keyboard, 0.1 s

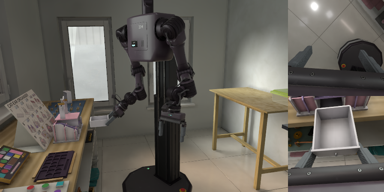R -250 455 1288, -73 67 -13, -18 -1 98, 89. L 119 420 944, -11 99 -13, -76 0 64, 110. Base. Camera 1251, -1 22 97, 100 3 0

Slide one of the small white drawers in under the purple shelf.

R> a8 f4 s2 x10
